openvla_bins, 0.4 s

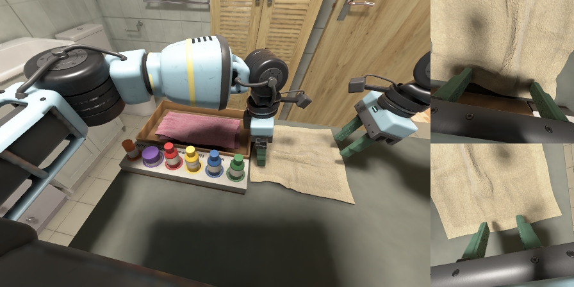R 331 1 416, -20 60 77, 24 -73 64, 46. L 132 8 455, 19 69 70, -24 73 -64, 99. Base. Head 11 49. Camera 374, 0 -66 -75

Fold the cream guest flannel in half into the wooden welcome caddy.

128 128 128 128 128 128 108 127 115 125 127 128 128 119 128 128 128 128 128
